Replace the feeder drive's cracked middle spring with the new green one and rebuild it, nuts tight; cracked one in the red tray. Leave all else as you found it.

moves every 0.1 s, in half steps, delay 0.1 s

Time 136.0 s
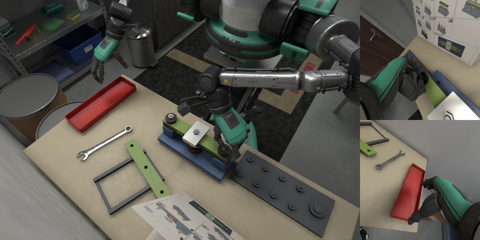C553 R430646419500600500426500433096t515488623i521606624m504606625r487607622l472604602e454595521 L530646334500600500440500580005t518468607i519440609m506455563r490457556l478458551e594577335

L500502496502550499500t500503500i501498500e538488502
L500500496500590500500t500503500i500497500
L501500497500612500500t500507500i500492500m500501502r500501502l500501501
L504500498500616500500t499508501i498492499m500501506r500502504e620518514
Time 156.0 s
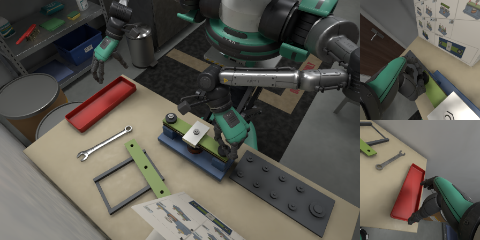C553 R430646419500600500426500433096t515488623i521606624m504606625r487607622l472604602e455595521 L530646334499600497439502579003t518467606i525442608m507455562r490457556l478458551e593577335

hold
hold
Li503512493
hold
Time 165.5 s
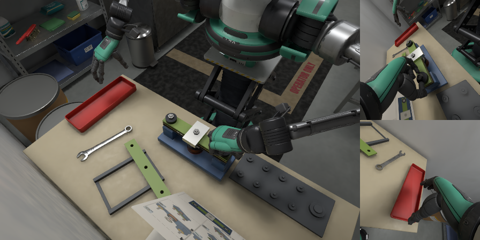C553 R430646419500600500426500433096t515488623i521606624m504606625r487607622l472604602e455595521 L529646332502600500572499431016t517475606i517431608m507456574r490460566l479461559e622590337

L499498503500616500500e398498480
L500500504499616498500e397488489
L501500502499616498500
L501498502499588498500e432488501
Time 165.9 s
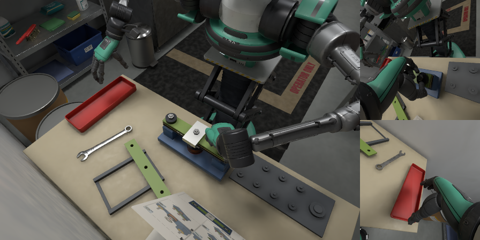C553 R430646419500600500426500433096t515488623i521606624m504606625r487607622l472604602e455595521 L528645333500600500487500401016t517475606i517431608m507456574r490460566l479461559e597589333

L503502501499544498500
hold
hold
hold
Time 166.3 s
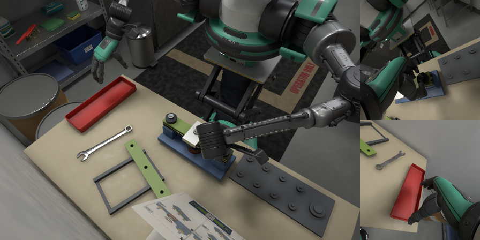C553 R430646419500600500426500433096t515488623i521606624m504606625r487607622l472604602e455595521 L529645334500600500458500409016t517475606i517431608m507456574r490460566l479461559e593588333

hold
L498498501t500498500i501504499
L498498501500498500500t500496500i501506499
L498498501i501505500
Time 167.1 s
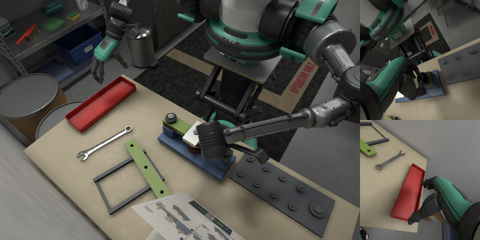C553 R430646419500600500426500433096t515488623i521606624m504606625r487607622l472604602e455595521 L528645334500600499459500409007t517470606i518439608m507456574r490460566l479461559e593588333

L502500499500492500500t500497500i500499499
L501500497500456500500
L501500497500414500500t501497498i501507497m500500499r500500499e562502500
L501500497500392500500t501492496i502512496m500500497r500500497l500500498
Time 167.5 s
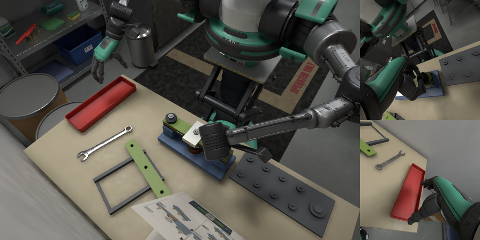C553 R430646419500600500426500433096t515488623i521606624m504606625r487607622l472604602e455595521 L528645333501600499480500402006t517468606i518437607m507456574r490460566l479461559e599589333

L501498497498388501500t502488494i503515493l501500497e598500511
L503498496499388503500m500500497r500500497
L503500496501388502500t502487493i503514492m500500497r500500497l501499497e603500526
L504500498501388502500m500500497
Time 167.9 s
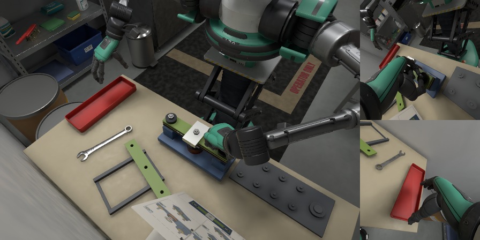C553 R430646419500600500426500433096t515488623i521606624m504606625r487607622l472604602e455595521 L528645333501600499556499417005t518468606i519439608m507456570r490460563l479461556e619589336

L506500499500388500500m500500497r500500497l500500498
L504498503500394500500i497513492m500500497r500500497l500500498e570498531
L501498502499402503500
L501498502499408503500m500500497r499499498l500499498
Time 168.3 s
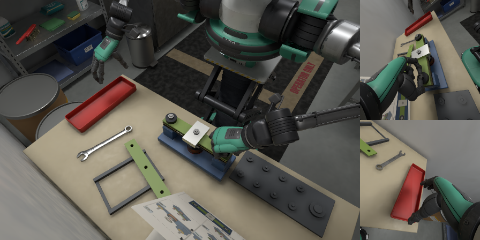C553 R430646419500600500426500433096t515488623i521606624m504606625r487607622l472604602e455595521 L529645332502600500596498471004t517467606i523440608m507456567r491460560l479460554e631589341

L500496500499410503500
L500496500500410500500
L500496500500408500500t502488494m500499498r500499498l500499499
L500496500497404499500
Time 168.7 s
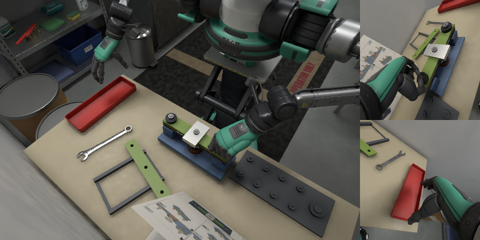C553 R430646419500600500426500433096t515488623i521606624m504606625r487607622l472604602e455595521 L529645332501600501590499543003t518467606i518440608m507456564r490459558l479459552e635588344

L498496501497398499500e438466472
L499498503497392499500r500498499
L498498501497388499500
L498498501499388498500e381468472
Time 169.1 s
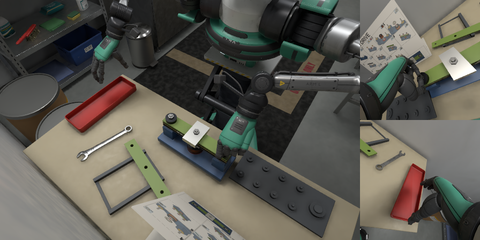C553 R430646419500600500426500433096t515488623i521606624m504606625r487607622l472604602e455595521 L530645333499600501537499593004t518467606i518441607m507455563r490458556l478458551e620582337

L498498501499388498500
L498498501498392496500e388484489
L498498501498424496500
L497498499499466498500
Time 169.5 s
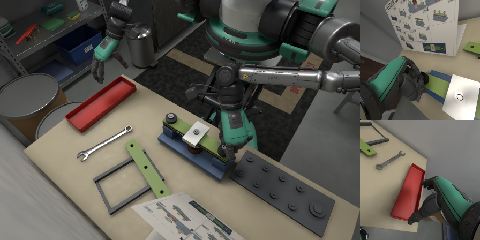C553 R430646419500600500426500433096t515488623i521606624m504606625r487607622l472604602e455595521 L530645333498600500469499595004t518467606i518441607m507455563r490457556l478458551e603579335

L500500500501492497500
hold
hold
L499496498
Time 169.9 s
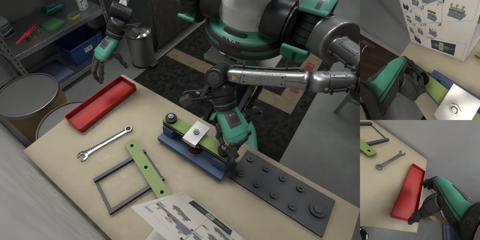C553 R430646419500600500426500433096t515488623i521606624m504606625r487607622l472604602e455595521 L530645333499600500455500590004t518467606i518441607m507455563r490457556l478458551e598579335

L499494498
L500490500
L500488500e500484504
L500488500e501476506
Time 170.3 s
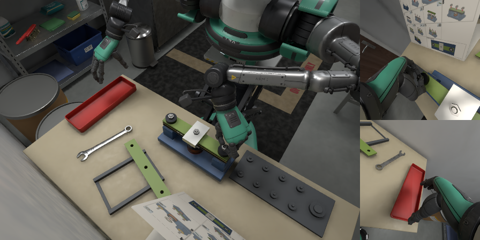C553 R430646419500600500426500433096t515488623i521606624m504606625r487607622l472604602e455595521 L529644333499600500456500590004t519467606i518441607m507455563r490457556l478458551e598577335

L500488500e499478507
L500490500e502486504
Le499492503
hold
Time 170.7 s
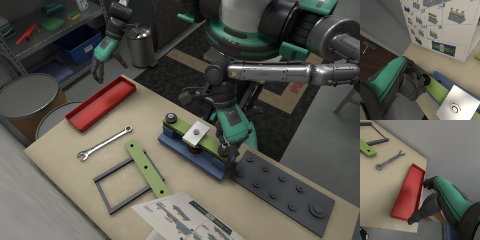C553 R430646419500600500426500433096t515488623i521606624m504606625r487607622l472604602e455595521 L529642333500600500456500590004t519467606i518441607m507455563r490457556l478458551e598574336

hold
L500482500500510500500
L504466500500522500500
L514462496500532500500
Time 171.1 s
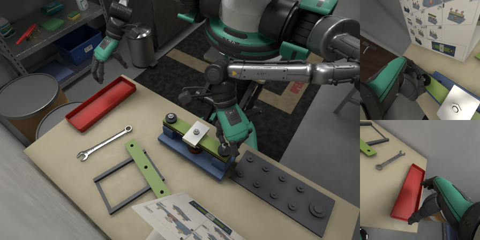C553 R430646419500600500426500433096t515488623i521606624m504606625r487607622l472604602e455595521 L529639333500600500460500592004t519467606i518441607m507455563r490457556l478458551e601573337

L526470490500536500500
L542482480500538500500
L551494476501540502500
L553508477501540502500t500488494
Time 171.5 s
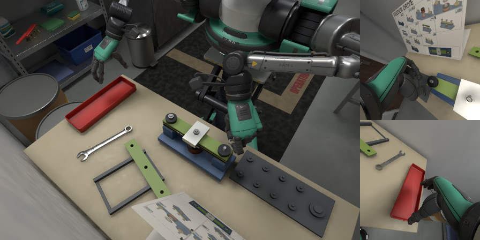C553 R430646419500600500426500433096t515488623i521606624m504606625r487607622l472604602e455595521 L536634330500600500485500599004t519467606i518441607m507455563r490457556l478458551e618576339

L548518480500540500500
L536534483499540498500
L527548487500540500500
L523556492500538500500
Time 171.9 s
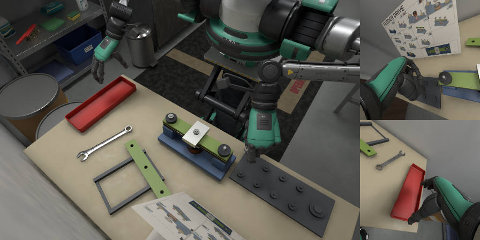C553 R430646419500600500426500433096t515488623i521606624m504606625r487607622l472604602e455595521 L545640326500600500514500599004t518467606i518441607m507455563r490457556l478458551e635586344

L523558492500538500500
L520558491500540500500
L521560492500540500500
L521560492500538500500
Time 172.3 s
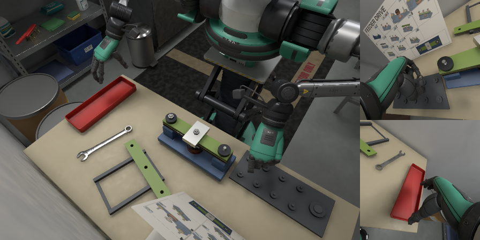C553 R430646419500600500426500433096t515488623i521606624m504606625r487607622l472604602e455595521 L549650324500600500538499592004t518467606i518441607m507455563r490457556l478458551e644593349

L518558491501534502500
L513556494501522502500
L505552497
L501532502500502500500
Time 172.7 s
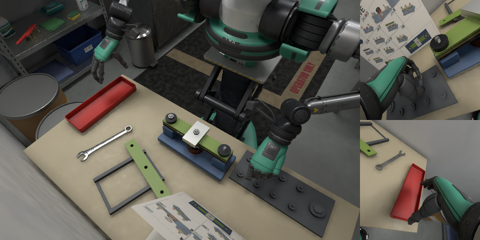C553 R430646419500600500426500433096t515488623i521606624m504606625r487607622l472604602e455595521 L552664323500600501559499580004t518467606i518441607m507455563r490457556l478458551e650599355

L501512502
hold
hold
L500498500
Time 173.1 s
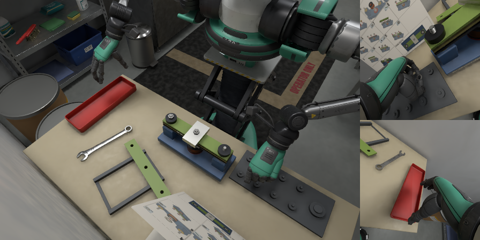C553 R430646419500600500426500433096t515488623i521606624m504606625r487607622l472604602e455595521 L552667323500600501560499580004t518467606i518441607m507455563r490457556l478458551e650599355

hold
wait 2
L497516499
L496530497498500501500
L496526497
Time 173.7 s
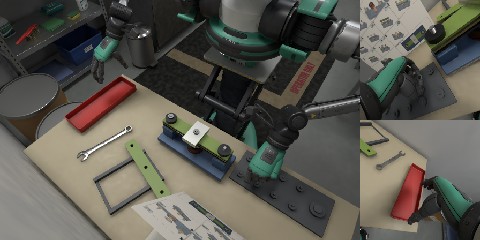C553 R430646419500600500426500433096t515488623i521606624m504606625r487607622l472604602e455595521 L552669323500600501560499580004t518467606i518441607m507455563r490457556l478458551e649599353

hold
hold
hold
hold
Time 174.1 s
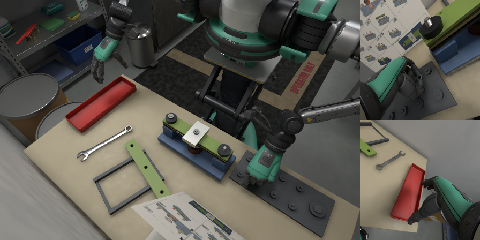C553 R430646419500600500426500433096t515488623i521606624m504606625r487607622l472604602e455595521 L552671322500600500560500580004t518467606i518441607m507455563r490457556l478458551e648599353

hold
L500502500
L500504500
L500504500
L500502500
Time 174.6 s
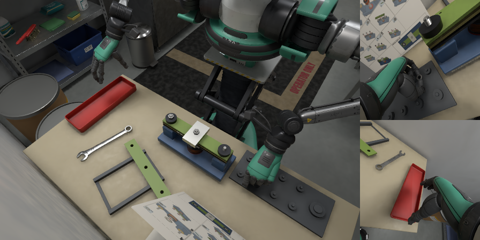C553 R430646419500600500426500433096t515488623i521606624m504606625r487607622l472604602e455595521 L552672322500600500560500580004t518467606i518441607m507455563r490457556l478458551e648599353

L500502500
L500502500
L500502500
L500504500
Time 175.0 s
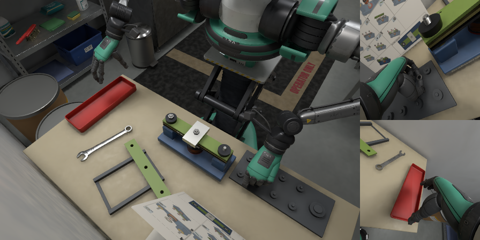C553 R430646419500600500426500433096t515488623i521606624m504606625r487607622l472604602e455595521 L552672322500600500560500580004t518467606i518441607m507455563r490457556l478458551e648599353

L500504500
L500504500
hold
L501502502
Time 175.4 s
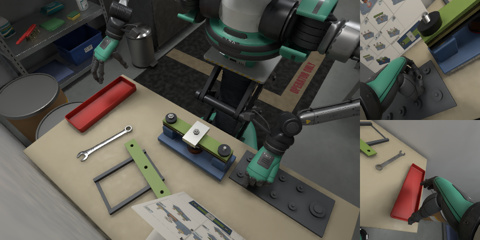C553 R430646419500600500426500433096t515488623i521606624m504606625r487607622l472604602e455595521 L552673322500600500560500580004t518467606i518441607m507455563r490457556l478458551e648599352

L501504502
L500504500
L500500500
hold
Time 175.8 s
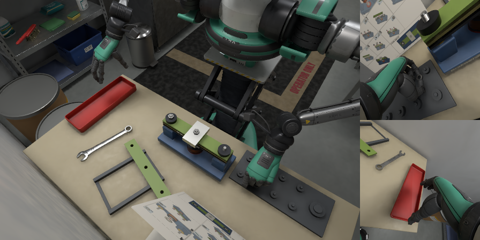C553 R430646419500600500426500433096t515488623i521606624m504606625r487607622l472604602e455595521 L552674322500600500560500580004t518467606i518441607m507455563r490457556l478458551e647599352

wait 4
Lt501490495i502511495
Lt500496498i501504498
Lt500501500i500499500
hold
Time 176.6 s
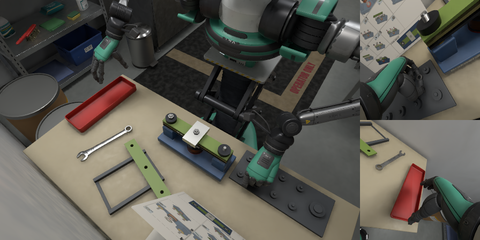C553 R430646419500600500426500433096t515488623i521606624m504606625r487607622l472604602e455595521 L552674322500600500560500580004t518467606i518440607m507455563r490457556l478458551e647599352

Lt500502500i500499500
L500494500t500503500i500498499
L500470500t500506501i499495500m500500501r500501501l500500501
L498440501500504500500t500507500i499493500m500501505r500502504
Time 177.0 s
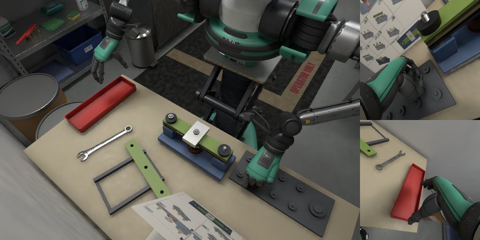C553 R430646419500600500426500433096t515488623i521606624m504606625r487607622l472604602e455595521 L552673322500600500560500580008t518469606i518438607m507455563r490457556l478458551e648599352

L489414505500514500500t499504500m500501506l500502505
L479398512500524500500m500500506r500501507l500501503
L472392515502532499500m499500506r500501505l501503504
L468392517502536499500m499500505r500501504l501501503
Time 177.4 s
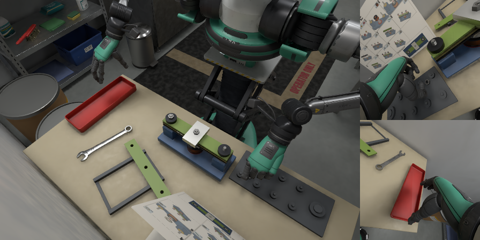C553 R430646419500600500426500433096t515488623i521606624m504606625r487607622l472604602e455595521 L550657324500600500567500575016t517475606i517431607m507456569r490459560l478460555e650598355

L459402521500538500500r500500502l501501504
L449418528500538500500m500500502r500500502
L429450542500536500500
L411480551503536501500
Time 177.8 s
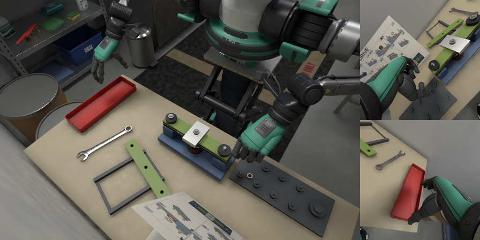C553 R430646419500600500426500433096t515488623i521606624m504606625r487607622l472604602e455595521 L540635329500600500586500551016t517475606i517431607m506456574r490460565l479461559e643592349

L401498558503536501500
L401502558501536502500e412462455
L407500555498534501500
L416502551500530500500
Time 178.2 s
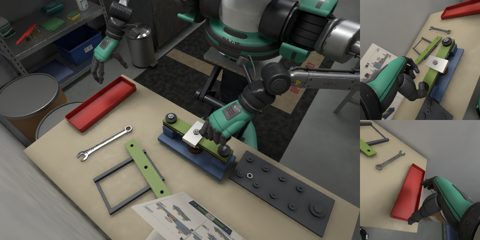C553 R430646419500600500426500433096t515488623i521606624m504606625r487607622l472604602e454595521 L519634341500600500596500527016t517475606i517431607m506456574r490460566l479461559e625584339

L441520534501522502500
L470534516
L493528503501504502500
L501510502
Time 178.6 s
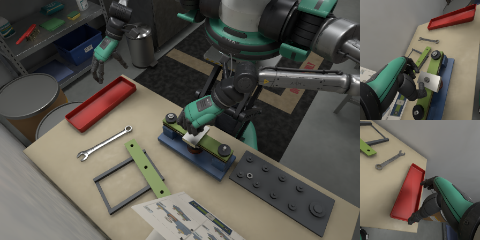C553 R430646419500600500426500433096t515488623i521606624m504606625r487607622l472604602e454595521 L509639347500600500599500515016t517475606i517431607m506456574r490460566l479461559e616584336

hold
hold
hold
L499504498500492500500
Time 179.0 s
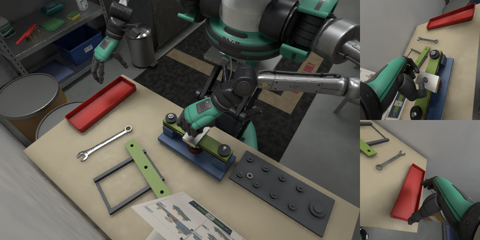C553 R430646419500600500426500433096t515488623i521606624m504606625r487607622l472604602e455595521 L509639348500600500599500514016t517475606i517431607m506456574r490460566l479461559e616584336

L500506500500484500500
L500510500500478500500
L502510499498474501500e492492502
L502512499498474501500
